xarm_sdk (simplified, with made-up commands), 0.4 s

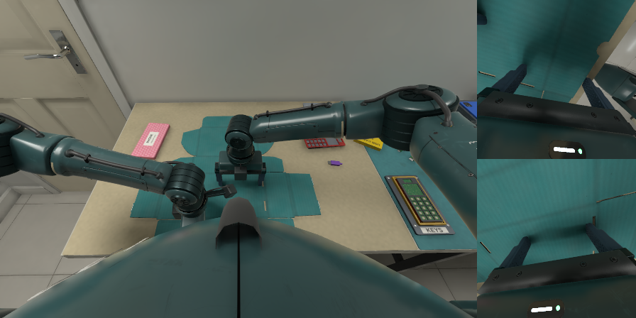R 423 -6 15, 0 0 -100, 1 -100 0, 109. L 296 104 14, 3 4 -100, -99 -10 -3, 110. Base. Head 0 52. Camera 102 -1 536, 62 0 -79, 0 -100 0
right.set_servo_cartesian([423.5, -5.6, 14.9, 179.9, -0.2, 0.4])
right.set_gripper_position(844)
left.set_servo_cartesian([296.0, 103.7, 14.4, -178.2, 2.1, -84.1])
left.set_gripper_position(850)
base.move(0.0, 0.0, 0.0)
head.move(0.0, 52.0)

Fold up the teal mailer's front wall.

right.set_servo_cartesian([420.5, -6.4, 1.8, 178.3, 0.2, 0.2])
right.set_gripper_position(850)
left.set_servo_cartesian([307.5, 107.6, 16.8, -177.2, -11.1, -84.7])
base.move(0.2, 0.3, 0.0)
head.move(0.1, 52.0)
